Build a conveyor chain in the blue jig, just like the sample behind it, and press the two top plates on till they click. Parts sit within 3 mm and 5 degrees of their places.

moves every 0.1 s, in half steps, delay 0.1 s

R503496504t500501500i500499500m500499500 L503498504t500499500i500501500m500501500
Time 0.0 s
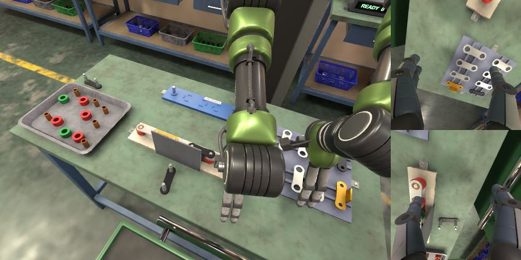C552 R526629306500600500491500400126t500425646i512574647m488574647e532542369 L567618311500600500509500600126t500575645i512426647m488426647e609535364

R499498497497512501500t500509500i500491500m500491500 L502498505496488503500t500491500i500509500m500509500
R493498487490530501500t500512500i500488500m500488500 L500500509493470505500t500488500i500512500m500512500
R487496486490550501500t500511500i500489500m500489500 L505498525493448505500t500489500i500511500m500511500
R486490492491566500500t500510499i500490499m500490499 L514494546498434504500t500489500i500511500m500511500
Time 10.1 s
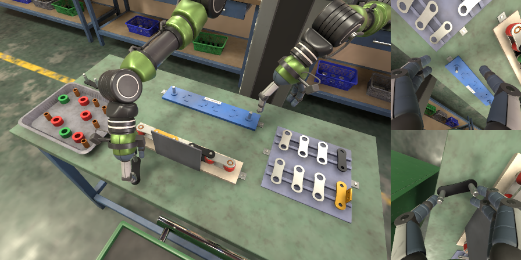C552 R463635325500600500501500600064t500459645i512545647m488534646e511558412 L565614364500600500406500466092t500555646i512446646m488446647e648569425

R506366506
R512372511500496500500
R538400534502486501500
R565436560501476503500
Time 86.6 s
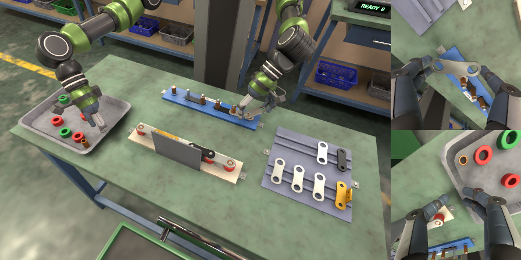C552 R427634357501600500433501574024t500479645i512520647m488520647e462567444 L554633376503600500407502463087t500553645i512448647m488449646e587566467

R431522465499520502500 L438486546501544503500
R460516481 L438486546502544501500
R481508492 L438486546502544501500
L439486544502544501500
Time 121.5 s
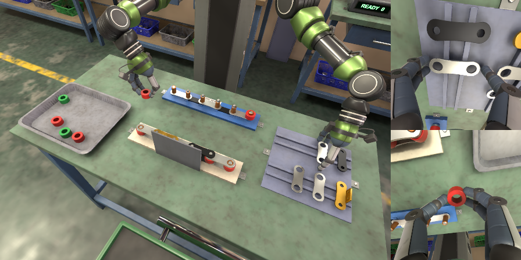C552 R463633397499600500411499546027t500477645i512522647m488522647e483567482 L610649345501600502459502409098t500558645i512443647m488443646e584569436

R634488488499472497500
R634488488499474497500
R634488488499472497500
R634488488499472497500
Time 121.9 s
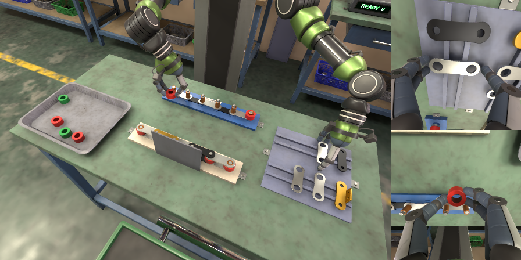C552 R486631395499600501405499531027t500477645i512522647m488522647e476566486 L610649345501600502459502409098t500558645i512443647m488443646e584569436

R635488487498472499500
R636490488499474497500
R636490488499474497500
R635488489499474497500
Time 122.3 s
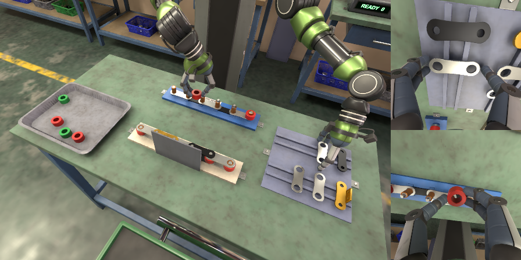C552 R509629393499600500401499514027t500477645i512522647m488522647e469568480 L610649345501600502459502409098t500558645i512443647m488443646e584569436

R634488488501472498500
R631488489501472498500
R615488490501476498500
R592490491499482497500
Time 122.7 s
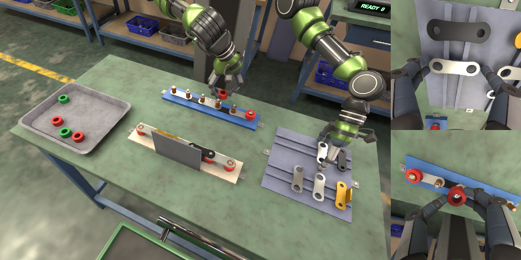C552 R532627392499600500400499498027t500477645i512522647m488522647e470569467 L610649345501600502459502409098t500558645i512443647m488443646e584569436

R557494495499490497500
hold
R506498501
hold
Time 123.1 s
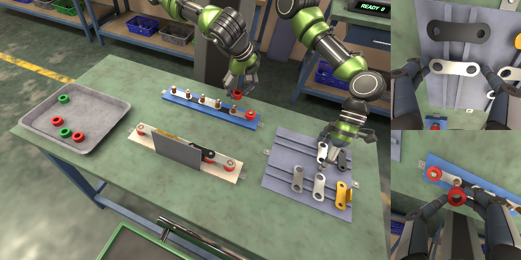C552 R542627391500600500400500492027t500477645i512522647m488522647e474569460 L610649345501600502459502409098t500558645i512443647m488443646e584569436

hold
hold
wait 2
R497500501
hold
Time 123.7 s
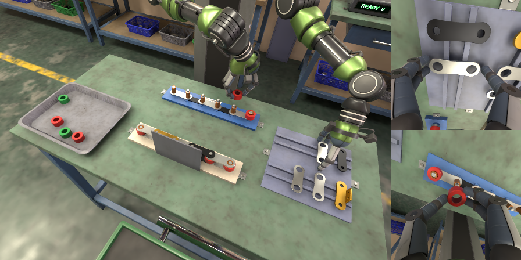C552 R542627391500600500400500492027t500477645i512522647m488522647e474569460 L610649345501600502459502409098t500558645i512443647m488443646e584569436

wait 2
R497526501
R495552497
R495558497
R496544498
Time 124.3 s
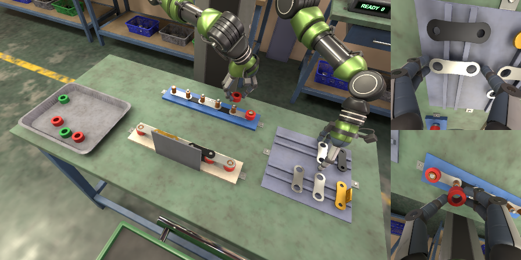C552 R541630390500600500400500492027t500477645i512522647m488522647e474569460 L610649345501600502459502409098t500558645i512443647m488443646e584569436

R499528502
R499520502
R498514504
R499514502
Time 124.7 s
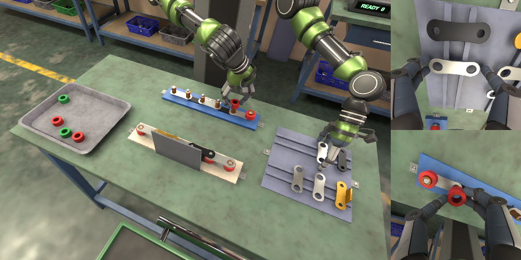C552 R541637390500600500400500492027t500477645i512522647m488522647e475569459 L610649345501600502459502409098t500558645i512443647m488443646e584569436

R499516502
R499522502
R498524504
R499522502
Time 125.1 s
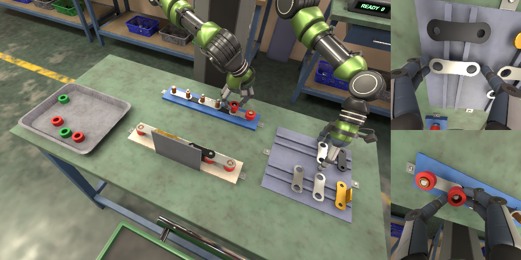C552 R541640390500600500400500492027t500478645i512522647m488522647e475569459 L610649345501600502459502409098t500558645i512443647m488443646e584569436

R498518504
R499512502
hold
R499502502
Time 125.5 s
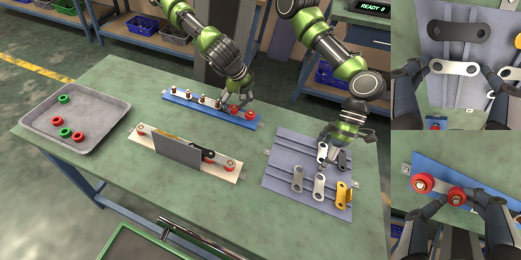C552 R541644390500600500400500492027t500478645i512522647m488522647e476569458 L610649345501600502459502409098t500558645i512443647m488443646e584569436

hold
hold
Rt500504499i500496499m500496499 Lt500491500i500508500m500506500
R498498504t500499500i500499500m500499500 Lt500490500i500510500
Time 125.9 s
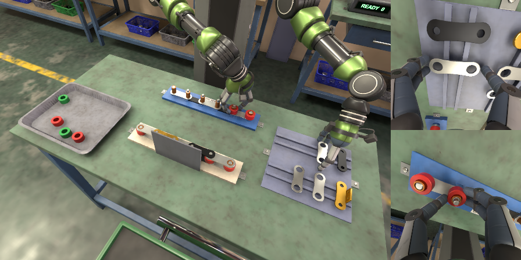C552 R541644390500600500400500492027t500478645i512522647m488522647e476569458 L610649345501600502459502409098t500558645i512443647m488443646e584569436

R498496504t500498500i500502500m500502500 Lt500495500i500505500m500506500
R499492502t500498500i500503500m500503500 Lt500499500i500501500m500502500
R499478502t500497500i500504500m500504500 Lt500495501i500504501m500504501
R496460503t500494500i500507500m500506500 Lt500490501i500507501m500507501
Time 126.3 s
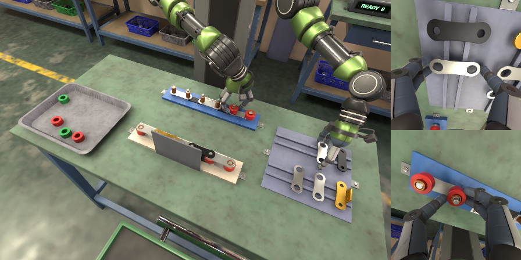C552 R541643390500600500400500492032t500475645i512524647m488524647e476569458 L610649345501600502459502409090t500554645i512447646m488447646e584569436

R478436499500504500500 Lt500488501i500509501m500509501
R455420496500508500500 Lt500489500i500509500
R420430488500516500500
R393452483499522502500
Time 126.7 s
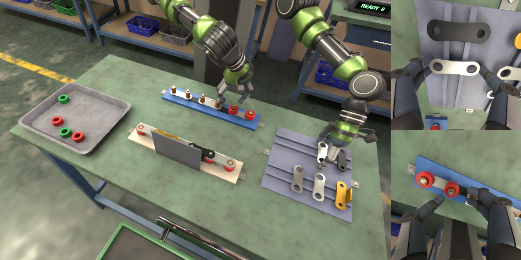C552 R537632389501600500400501495043t500469645i512530647m488529647e474569461 L610649345501600502459502409087t500552646i512448647m488447647e584569436

R374478481499526502500 L499496502
R367494480501526503500 L496494503
R366502479502526501500 L488492509498508499500
R366506479499526502500 L473492520500518500500
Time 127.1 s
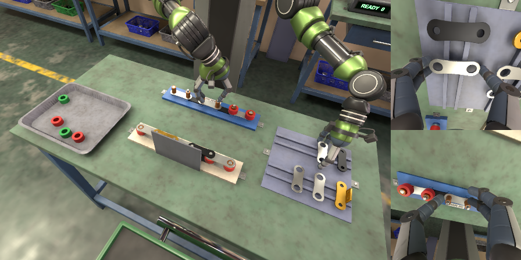C552 R516628385501600500400501509043t500469645i512530647m488530647e471569468 L609649345501600502459502409087t500552646i512448647m488447647e584569437

R366508479499528502500 L458488532500532500500
R366508479499528502500 L444482540500542500500
R364508478499528502500 L436478547500548500500
R364508478499526502500 L430476549500550500500
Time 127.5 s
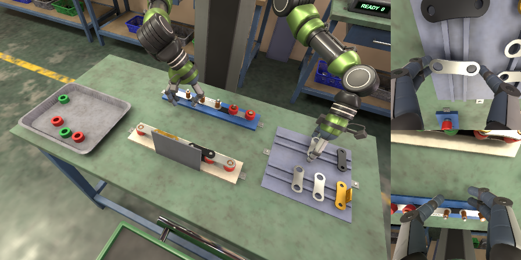C552 R493629381501600500403501526044t500469645i512530647m488530647e472569472 L602647350501600501442502418087t500552646i512448647m488447647e582569441

R364508478501526503500 L429476550500552500500
R365508477501526503500 L428476552499554502500
R364508478501528503500 L429476550499554502500
R364508478499528502500 L428478552501554503500
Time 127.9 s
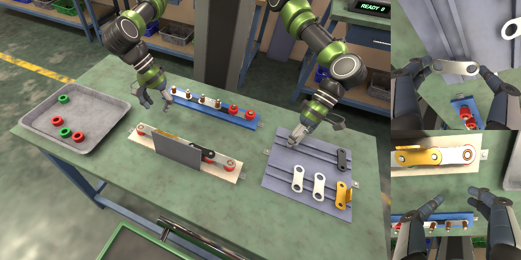C552 R470631377501600500409501540044t500469645i512530647m488530647e475569468 L590643358502600500420502440087t500552646i512448647m488447647e580569449

R366508479499528502500 L428478552502552501500
R365508477499526502500 L428478552502552501500
R367506478501526503500 L429476550500552500500
R366506479501526503500 L429476550500552500500
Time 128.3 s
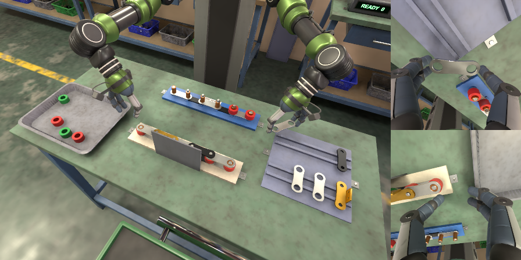C552 R447632373501600500416501555044t500469645i512530647m488530647e472569460 L577639366502600500405502468087t500552646i512448647m488447647e579569455

R366506479501528503500 L429476550500552500500
R366506479499528502500 L428478552502552501500
R367506478499528502500 L430478553501554503500
R368506478499526502500 L431478551501554503500
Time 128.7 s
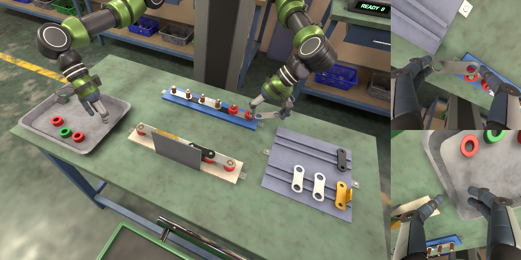C552 R423634368501600500426500568044t500469645i512530647m488530647e464568450 L565635375502600499400502499087t500552646i512448647m488447647e581568461

R368510478501526503500 L431478551501552503500
R374514481502526501500 L433478548502550501500
R395524484499522502500 L440480543500544500500
R422528489499516502500 L454484534500536500500
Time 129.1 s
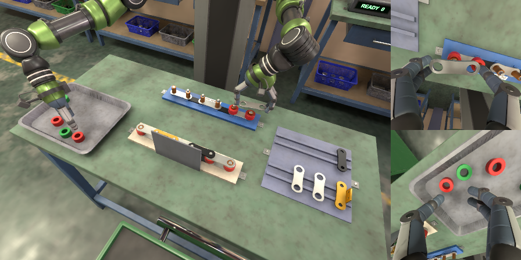C552 R401636364501600501438500578044t500469645i512530647m488530647e451564439 L553632383502600499405502530087t500552646i512448647m488447647e585567463

R455522494 L473490524502522501500
R480510498
hold
L502498501
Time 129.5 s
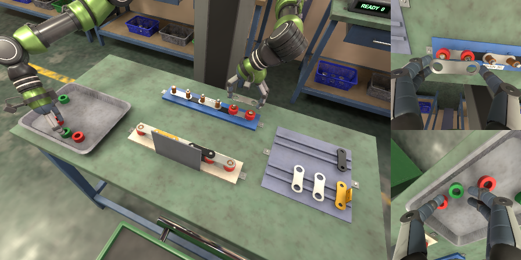C552 R393640363500600500442500581044t500469645i512530647m488530647e443560434 L548630387502600499409502542087t500552646i512448647m488447647e588567462

hold
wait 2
R504498502 L502500501
hold
L504500500
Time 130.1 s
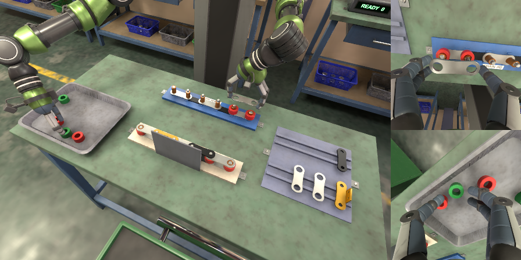C552 R393640363500600500442500581044t500469645i512530647m488530647e444560434 L548630387501600500409501542087t500552646i512448647m488447647e588567462

hold
hold
hold
R505520503 L501524503500502500500
